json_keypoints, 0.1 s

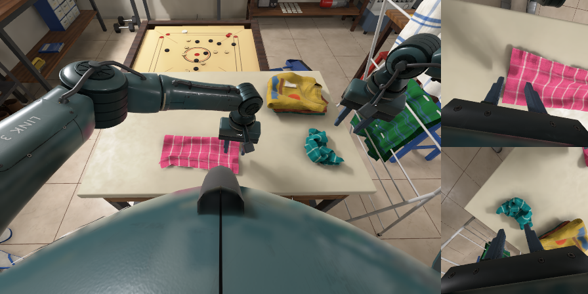R 462 -342 941, 11 0 -99, 48 88 5, 40. L 463 -45 818, -1 8 -100, 9 99 8, 44. Base. Head 0 55. Camera 101 0 1352, 57 0 -82, 0 -100 0
{"right": {"points": [449.0, -341.8, 1060.6, 447.3, -367.9, 939.8, 476.0, -315.6, 942.8]}, "left": {"points": [464.0, -54.2, 937.3, 466.1, -13.4, 820.1, 460.2, -76.7, 815.3]}, "base": [0.0, 0.0, 0.000], "head": [0.001, 0.961]}

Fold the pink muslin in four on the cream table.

{"right": {"points": [449.0, -341.7, 1060.7, 447.4, -367.7, 939.9, 476.1, -315.4, 943.0]}, "left": {"points": [464.9, -55.1, 921.3, 466.9, -15.2, 803.7, 461.1, -78.6, 799.4]}, "base": [0.0, 0.1, 0.000]}
